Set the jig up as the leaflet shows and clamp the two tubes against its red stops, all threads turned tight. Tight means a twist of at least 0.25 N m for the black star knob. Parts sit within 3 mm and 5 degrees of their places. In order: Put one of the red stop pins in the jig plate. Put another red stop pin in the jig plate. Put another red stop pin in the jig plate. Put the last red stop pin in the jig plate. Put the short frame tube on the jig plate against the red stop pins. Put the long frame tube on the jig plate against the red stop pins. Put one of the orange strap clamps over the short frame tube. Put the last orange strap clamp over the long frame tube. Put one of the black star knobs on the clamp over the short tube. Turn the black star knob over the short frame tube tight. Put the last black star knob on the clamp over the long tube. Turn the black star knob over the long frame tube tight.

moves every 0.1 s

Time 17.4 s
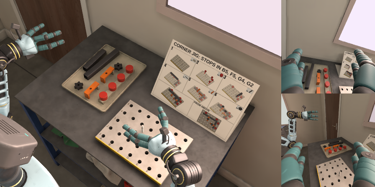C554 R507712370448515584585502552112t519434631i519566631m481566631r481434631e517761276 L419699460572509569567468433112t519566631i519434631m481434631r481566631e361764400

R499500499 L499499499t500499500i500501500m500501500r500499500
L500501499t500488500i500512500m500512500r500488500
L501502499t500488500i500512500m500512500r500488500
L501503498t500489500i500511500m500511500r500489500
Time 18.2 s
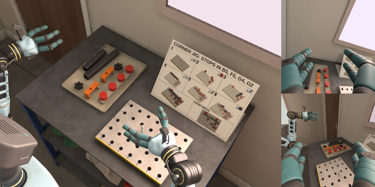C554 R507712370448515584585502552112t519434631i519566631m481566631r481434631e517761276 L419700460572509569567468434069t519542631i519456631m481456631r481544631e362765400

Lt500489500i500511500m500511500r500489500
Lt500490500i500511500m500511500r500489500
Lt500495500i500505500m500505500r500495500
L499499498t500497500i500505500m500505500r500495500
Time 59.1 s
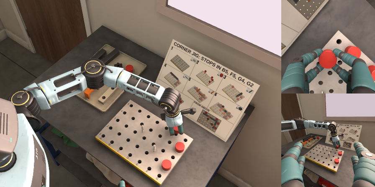C554 R506722317516515598599502483112t519434631i519566631m481566631r481434631e452771240 L543781404521598501506500400021t519518630i519480631m481485630r481514630e459723430

hold
hold
hold
L499498500
Li501524489m501518492r501483493
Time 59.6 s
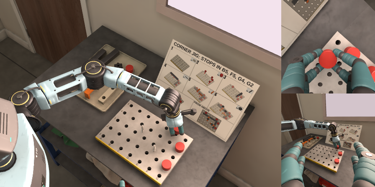C554 R506722317516515598599502483112t519434631i519566631m481566631r481434631e452771240 L544782404522597501505500400021t519518630i519480631m481485630r481514630e459723430

hold
L498498501
hold
hold
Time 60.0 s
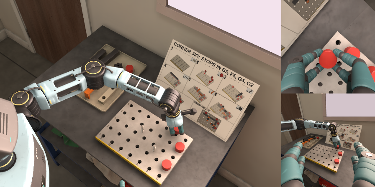C554 R506722317516515598599502483112t519434631i519566631m481566631r481434631e452771240 L543781404523597501505500400021t519518630i519481631m481485630r481514630e459723430

hold
L498501500
L498503500
L497505500501500500500i501525489m501518492r501483493
L497505500
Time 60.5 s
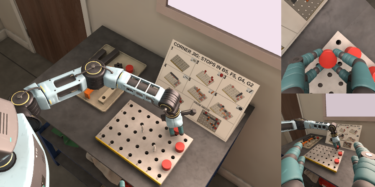C554 R506722317516515598599502483112t519434631i519566631m481566631r481434631e452771240 L543783404522597501505500400021t519518630i519481631m481485630r481514630e459723430

Li501525489m501518492r501483493
Li501525488m501518492r501483492
Li501525488m501518492r501483492
Li501525488m501518492r501483492
Li501524488m501518492r501483492
